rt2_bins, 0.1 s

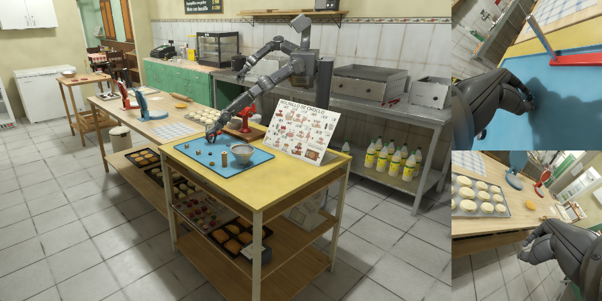R 568 -117 234, 0 1 -100, 99 17 0, 5, tips 13 27 105, 13 52 105, 6 37 62, -8 34 55, -18 33 50. L 509 629 17, 0 0 -100, -92 -40 0, 5, tips 12 -27 104, 13 -53 106, 6 -37 62, -8 -34 55, -18 -33 50. Base. Camera -242 2221 765, 34 -84 -42, -93 -37 -3

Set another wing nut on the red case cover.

0 128 128 128 128 128 128 239 128 128 128 128 128 128 128 128 128 128 128 128 128 128 128 128 128 128 128 128 128 255 128 126 128 128 129 128 128 128 128 128 128 128 128 128 128 128 128 128
